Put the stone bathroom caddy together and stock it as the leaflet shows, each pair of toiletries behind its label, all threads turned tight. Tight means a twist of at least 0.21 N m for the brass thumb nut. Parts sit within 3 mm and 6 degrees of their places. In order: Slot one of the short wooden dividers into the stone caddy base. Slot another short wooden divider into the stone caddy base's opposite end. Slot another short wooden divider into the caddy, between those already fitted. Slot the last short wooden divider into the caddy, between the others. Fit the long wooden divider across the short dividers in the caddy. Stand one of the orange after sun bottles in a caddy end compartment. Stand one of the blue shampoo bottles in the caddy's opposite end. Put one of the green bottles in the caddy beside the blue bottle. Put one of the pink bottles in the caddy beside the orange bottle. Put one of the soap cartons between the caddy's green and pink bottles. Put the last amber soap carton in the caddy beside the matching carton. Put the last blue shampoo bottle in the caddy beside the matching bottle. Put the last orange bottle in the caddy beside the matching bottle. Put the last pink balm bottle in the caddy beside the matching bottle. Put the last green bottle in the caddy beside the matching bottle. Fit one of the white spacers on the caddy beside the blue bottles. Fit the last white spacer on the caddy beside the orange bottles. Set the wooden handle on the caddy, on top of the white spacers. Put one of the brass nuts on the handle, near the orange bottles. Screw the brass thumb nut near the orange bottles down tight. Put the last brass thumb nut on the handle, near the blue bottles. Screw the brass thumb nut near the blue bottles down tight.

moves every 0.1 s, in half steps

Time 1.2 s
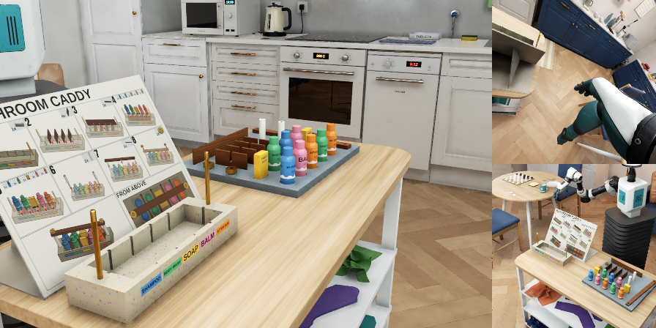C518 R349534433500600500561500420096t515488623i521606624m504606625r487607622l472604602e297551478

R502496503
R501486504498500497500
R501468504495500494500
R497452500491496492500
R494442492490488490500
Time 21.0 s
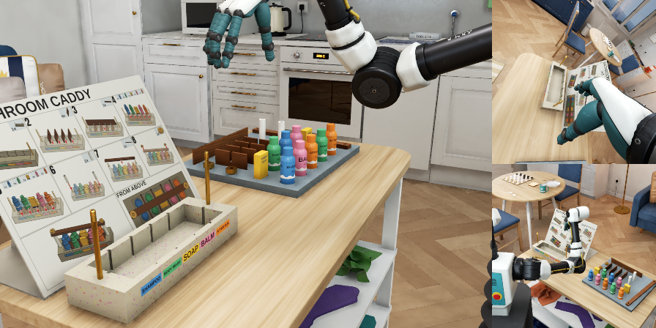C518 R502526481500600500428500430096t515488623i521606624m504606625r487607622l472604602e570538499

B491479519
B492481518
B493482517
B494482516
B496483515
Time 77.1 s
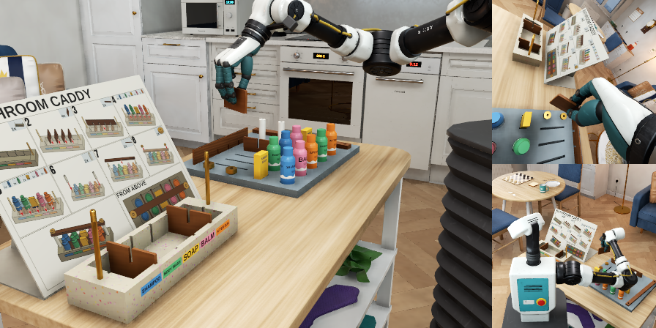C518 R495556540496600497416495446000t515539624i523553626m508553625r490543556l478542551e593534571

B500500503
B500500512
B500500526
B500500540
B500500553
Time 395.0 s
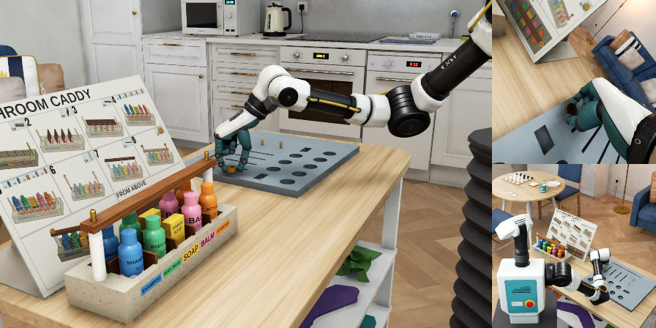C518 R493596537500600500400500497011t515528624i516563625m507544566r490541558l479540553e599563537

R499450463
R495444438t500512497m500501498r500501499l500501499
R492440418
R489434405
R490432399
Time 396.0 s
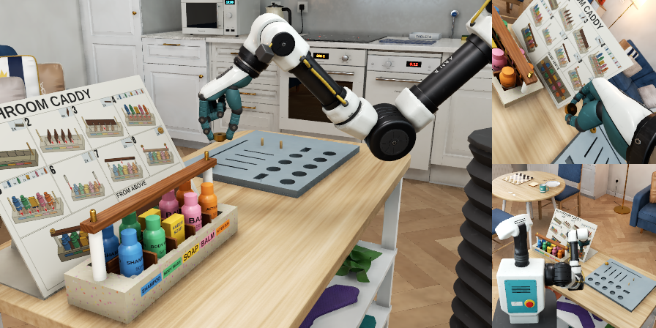C518 R487564497499600500400499498011t515528624i516564625m507545563r490542556l478542551e576565496

R489434397
R491452401
R492480408
R494508424
R496528450
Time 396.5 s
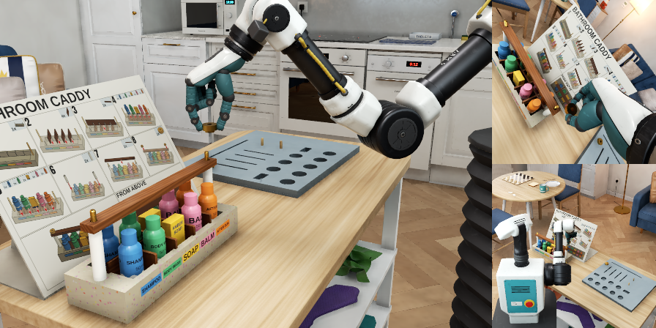C518 R484555474500600500400500497011t515528624i516564625m507545563r490542556l478542551e571557472

R499532473
R501526489
R504514495
R505508496t502512497r499501499
R504504495
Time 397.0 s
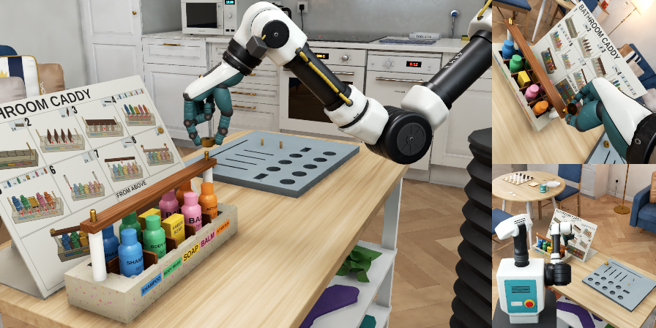C518 R484561471500600500400500497011t515528624i516564625m507545563r490542556l478542551e574559470

hold
R502500496
hold
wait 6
R502502496
R500506497499498498500
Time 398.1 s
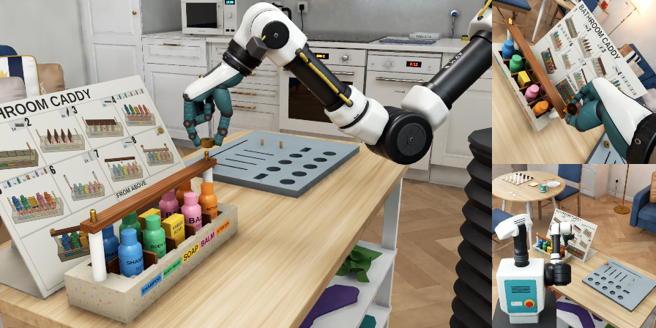C518 R483561471500600500400500497011t515528624i516564626m507545563r489543556l478542551e574560470

R500508497
R500510497
R502510496498500501500
R505510496
R505510496
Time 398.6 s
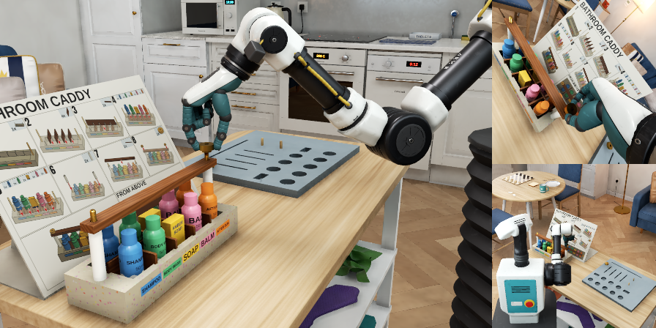C518 R483563471500600498400500497011t515528624i516564626m507545563r489543556l478542551e574560471

R503512498
R503514498
R503512498
R504508495
hold
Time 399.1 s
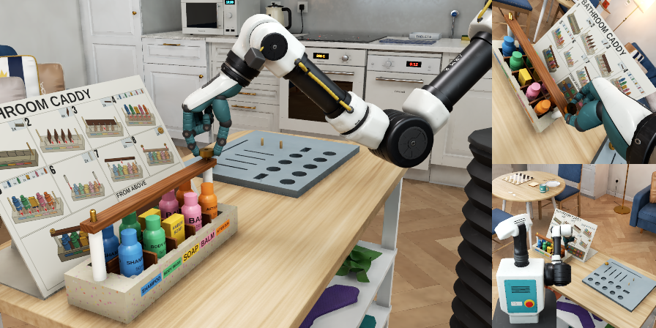C518 R483566471500600498400500497011t516528624i516564626m507545563r489543556l478542551e575562471

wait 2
Rt500501499i500499499m500500502r500500501l500500501
Rt500495500i500505500r500499502l500499502
Rt496496500i503504500m500500503r500499503
Rt490498500i509501500m500500503l501499502
Rt486504500i514496500r500500502l501500502
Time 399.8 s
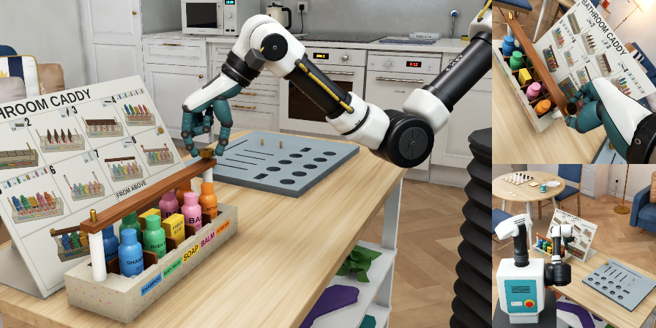C518 R483566471500600498400500497017t512524624i519568626m507545566r490542558l478541553e575562471

Rt486507500i513493500
Rt493508500i507492500m500500501r500500501
Rt502510500i499490499m500500501r500500501l500500501
Rt509513499i494488497
Rt510512498i493488496m500500501
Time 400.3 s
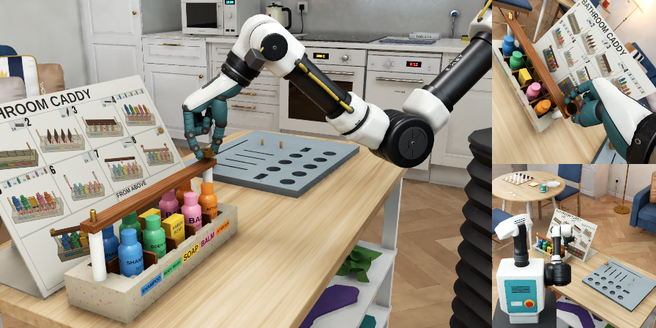C518 R483566471500600498400500497002t502534624i530558626m507545568r490542560l478541555e575562471

Rt510507499i494491497r500500501
Rt511507499i494491497l501500501
Rt511507498i493491496m500500501
Rt512508498i493491496
Rt513509497i493490496
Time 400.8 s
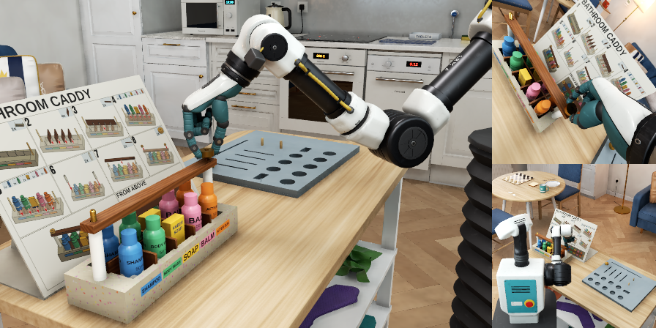C518 R483566471500600498400500497007t506531624i525561626m507545569r490542561l479541556e575562471

Rt512510497i493489496
Rt512512496i494488496
Rt510513496
Rt508514496i499487496
Rt503498500i498502500
